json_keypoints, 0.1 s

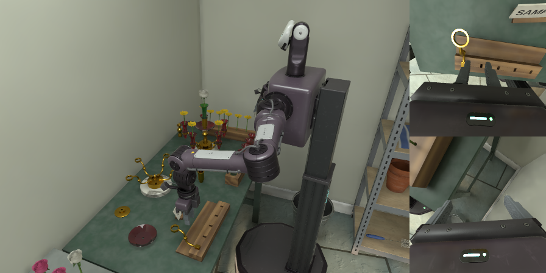R 379 -534 90, 26 27 -93, 71 -71 0, 110. L 264 514 132, -3 -1 -100, 15 -99 0, 30. Base. Camera -219 1188 984, 44 -74 -51, -87 -50 -3
{"right": {"points": [347.3, -566.2, 201.5, 333.0, -488.1, 90.5, 425.1, -579.8, 90.2]}, "left": {"points": [267.7, 514.3, 251.7, 267.9, 488.7, 131.8, 260.5, 538.4, 131.7]}, "base": [0.0, 0.0, 0.000]}

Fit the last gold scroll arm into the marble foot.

{"right": {"points": [347.5, -566.2, 201.1, 333.1, -488.0, 90.2, 425.2, -579.8, 89.8]}, "left": {"points": [234.7, 538.7, 234.8, 232.7, 513.4, 114.8, 227.1, 563.3, 114.9]}}
